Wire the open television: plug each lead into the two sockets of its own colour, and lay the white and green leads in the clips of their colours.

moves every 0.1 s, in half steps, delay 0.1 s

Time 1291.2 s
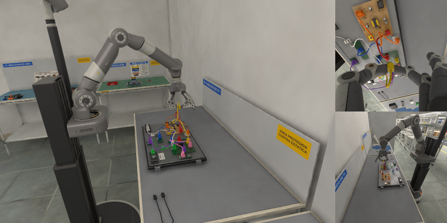C521 R511621581507599485599491490009t500481657i530595676m500514660r470596676e431502556

R422508519500466500500
R432514514500476500500
R444516509500482500500
R464516505500490500500
R478514501501496502500
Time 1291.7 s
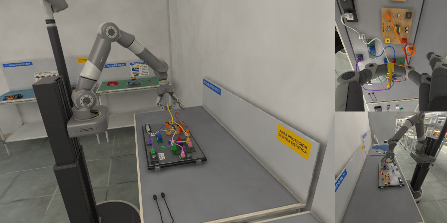C521 R493624586512598487598490517009t500481657i530595676m500514660r470596676e419495553

R490508500
R497502500
hold
hold
R500518500
R500538500
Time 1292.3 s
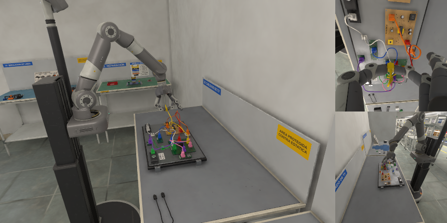C521 R491625586512599488598490518009t500481657i530595676m500514660r470596676e419494553

R500552500503498500500
R501556502504498499500
R500558500
R501556502503498500500
R505554504
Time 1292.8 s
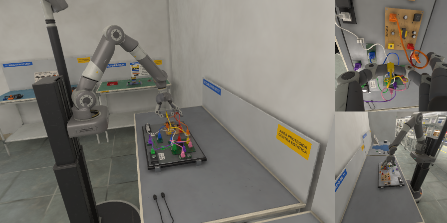C521 R491639586512599490598490518009t500481657i530595676m500514660r470596676e425499557

R507552502502500499500
R507550502
R508548504e532528513
R507546502
R506542501
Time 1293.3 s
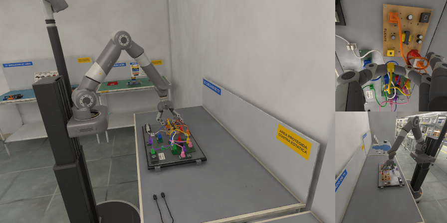C521 R493654587512599491598490519009t500481657i530595676m500514660r470596676e434507562

R503536500
R503530500
R504522499
R503514500
R500506500
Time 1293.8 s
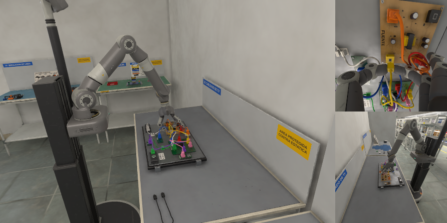C521 R494663587512599491598490519009t500481657i530595676m500514660r470595676e439512565

hold
hold
hold
hold
hold
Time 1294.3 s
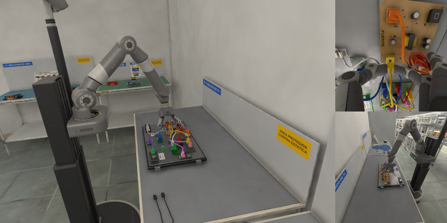C521 R494664587512599491598490519009t500481657i530595676m500514660r470596676e439513566

hold
R501506502500500503500
R502510503
R501510502
R499508498
